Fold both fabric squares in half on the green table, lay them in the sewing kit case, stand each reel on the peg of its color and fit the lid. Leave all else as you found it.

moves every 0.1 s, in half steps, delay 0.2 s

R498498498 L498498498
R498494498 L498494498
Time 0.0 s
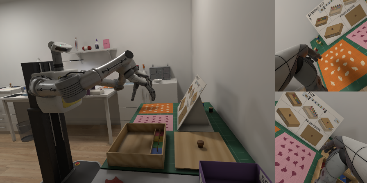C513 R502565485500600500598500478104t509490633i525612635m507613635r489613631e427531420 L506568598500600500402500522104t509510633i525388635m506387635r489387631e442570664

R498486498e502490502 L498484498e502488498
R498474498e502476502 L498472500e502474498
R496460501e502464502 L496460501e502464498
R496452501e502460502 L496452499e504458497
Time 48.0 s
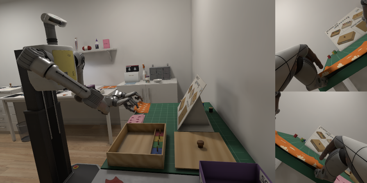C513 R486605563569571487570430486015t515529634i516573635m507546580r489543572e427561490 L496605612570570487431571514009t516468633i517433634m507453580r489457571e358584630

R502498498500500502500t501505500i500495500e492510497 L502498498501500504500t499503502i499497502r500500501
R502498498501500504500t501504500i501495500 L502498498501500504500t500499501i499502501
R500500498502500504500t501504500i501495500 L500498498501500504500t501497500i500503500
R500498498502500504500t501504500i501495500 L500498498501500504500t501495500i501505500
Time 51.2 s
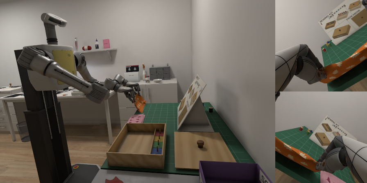C513 R484586563532595494593468482000t517543636i518557636m507548568r488547560e438549482 L493586612533594494407533517000t517458635i519444636m507452568r489454560e379557666

R489444479507500537500t507545475e512480486 L489442479507500539500t505459478
R486456455506500530500t506545475e523466457 L486454455506500531500t505459478
R482472424504500520500t506545475e532448417 L480470424504500520500t505459478
R479484400501500510500t506545475e531434391 L478482402503500512500t505459478
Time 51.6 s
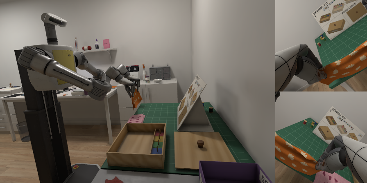C513 R480575558507600499598493481000t517543636i518557636m507548568r488547560e442544477 L490575608507600499402507518000t517458635i519444636m507452568r489454560e398540673

R476494390501500506500t506545475e520432385 L478492392t505459478
R476498390t506545475e502452387 L478496390501502504500t505459478
R476500390501500504500t506545475 L476498390t505459478
R478500388499500504500t506545475 L476498388t505459478
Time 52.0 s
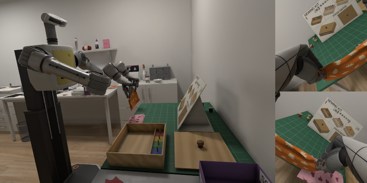C513 R476573537502600501598498481000t517543636i518557636m507548568r488547560e445532453 L485573586502600500402501518000t517458635i519444636m507452568r489454560e414548663

R478502386t506545475e460494392 L478498388500500502500t505459478
R478502388500500502500t506545475e452490393 L478498388501500504500t505459478
R476500390501500504500t506545475e446486394 L476500390501500504500t505459478
R476500390t506545475e439482397 L476498390501500504500t505459478
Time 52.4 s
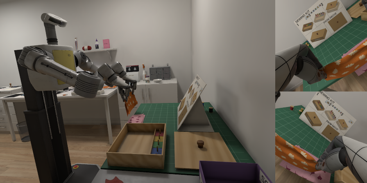C513 R472573513500600501598500482000t517543636i518557636m507548568r488547560e437531429 L481573562500600501402500519000t517458635i518444636m507452568r489454560e429559643

R476500388499502504500t506545475e431476398 L476498390t505459478
R476500390t506545475e423472401 L476498390501502504500t505459478
R476498390501500504500t506545475e412480406 L476498390t505459478
R476500390t506545475 L478498390498500502500t505459478
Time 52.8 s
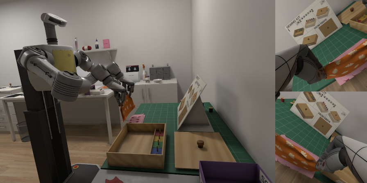C513 R467574490498600501598502481000t517543636i518557636m507548568r488547560e423526407 L476574539498600501402497519000t517458635i518444636m507452568r489454560e441564620

R478500390500500502500t506545475 L478498392498500502500t505459478
R478498392500500502500t506545475 L476498392t505459478e530486399
R477498394t506545475 L476498392500500502500t505459478e541466408
R477498394498500502500t506545475 L479498394t505459478e537462409
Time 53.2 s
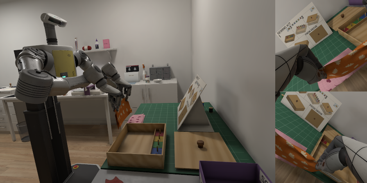C513 R463574466496600502598504481000t517543636i518557636m507548568r488547560e401519389 L472574515496600501402496519000t517458635i518444636m507452568r489454560e447565596

R477500394499500504500t506545475i509457473 L479500396499500504500t505459478e525468408
R479498394501502504500t506545475 L477498394t505459478e529454412
R479498394t506545476 L477498394498500502500t505459478e538432417
R479498394500500502500t506544476 L479498396498500502500t505459478e540418416
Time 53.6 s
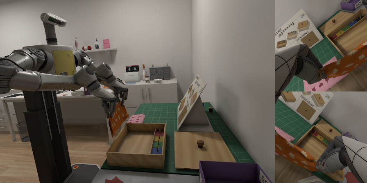C513 R458574443493600502598507481000t517543636i518557636m507548568r488547560e380506379 L467574492494600502402493519000t517458635i518444636m507452568r489454560e454557576

R477498396t506544476 L479498398t505459478e534414417
R480498408500500502500t506544476 L480498408498502502500t505459478e524416422
R483498428t506544476 L485496427t505459478e518422437
R488496455t506544476 L491496457496500502500t505459478e511444460
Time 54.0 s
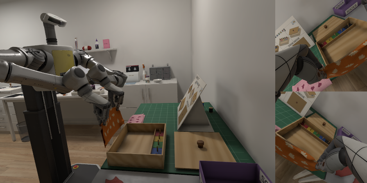C513 R454574420492600502598508481000t517543636i518557636m507548568r488547560e363492376 L463574469493600503402492519000t517458635i518444636m507452568r489454560e461539558

R494498481t506544476 L496496484t505459478e506474485
Rt506544476 Lt505459478
Rt506544476 L501498504t505459478
Rt506544476 Lt505459478
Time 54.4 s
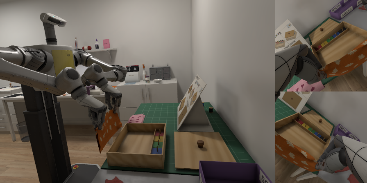C513 R452574414492600502598509481000t517543636i518557636m507548568r488547560e359488376 L462574463492600502402492519000t517458635i518444636m507452568r489454560e463532554

Rt506544476 Lt505459478
Rt506544476 Lt505459478
R499496506t506544476 L499500506t505459478
Rt506544476 Lt505459478
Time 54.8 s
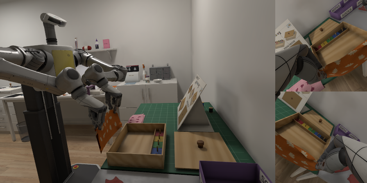C513 R453574414492600502598508481000t517543636i518557636m507548568r488547560e359488376 L462574463492600501402492519000t517458635i518444636m507452568r489454560e463532554

Rt506544476 Lt505459478
Rt506544476 Lt505459478
Rt506544476 Lt505459478
Rt506544476 Lt505459478
Rt506544476 Lt505459478
R506500501500500502500t506544476 L506498501t505459478e504490498
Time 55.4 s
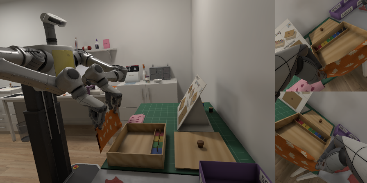C513 R453574414492600502598508481000t517543636i518557636m507548568r488547560e360488376 L462574463492600501402492519000t517458635i518444636m507452568r489454560e463532554

R528506496501500504500t506544476 L530504496502500502500t505459478e514466498
R551512492501500504500t506544476 L554512493503500506500t505459478e514464500
R571518489501500506500t506544476 L571518489501500508500t505459478e508478499
R579524488501500506500t506544476 L579522486499500506500t505459478e501492496
R575528489501500506500t506544476 L575526489501500506500t505459478e499494490
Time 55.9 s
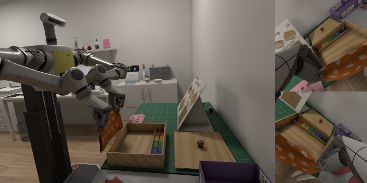C513 R460576413489599503598511481000t517543635i518558636m507548568r488547560e368494377 L470576462489599503402489519000t517458635i518444636m507452568r489454560e465526554

R567530488501500506500t506544476 L567532489501500506500t505459478
R561536490499500506500t506544476 L561538490499500506500t505459478
R557540491499500506500t506544476 L557542491499500506500t505459478
R551542491501500506500t506544476 L552542493499500506500t505459478
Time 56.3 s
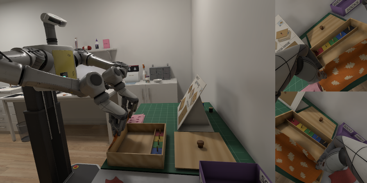C513 R476583410483598504597517482000t517543635i518558636m507548568r488547560e383502379 L486583459484599504403483519000t517458635i518444636m507452568r489454560e464526552

R545540492t506544476 L546540494501500504500t505459478
R536536495498500500500t506544476 L535538494t505459478
R530536496t506544476 L530536496t505459478
R526536497t506544476e533526518 L526536497t505459478e483506474
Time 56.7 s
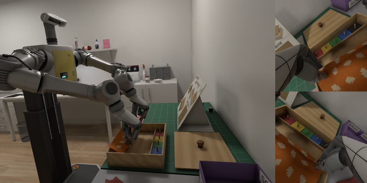C513 R487592408479598505596522482000t517543635i518558636m507548568r488547560e393510383 L497592457479598505404478518000t517458635i518444636m507452568r489454560e461528547

R524536497t506544476 L524536497t505459478e484496472
R524532497t506544476 L522534497t505459478e486492470
R520528497t506544476 L518528500t505459478e486492471
R510514501t506544476 L510514501t505459478e490496481
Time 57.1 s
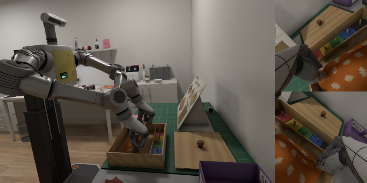C513 R493600407479598504596522482000t517543635i518558636m507548568r488547560e399515387 L503600456479598505404479519000t517458635i518444636m507452568r489454560e459528542

R500502502t506544476 Lt505459478
Rt506544476 Lt505459478
Rt506544476 Lt505459478
Rt506544476 Lt505459478
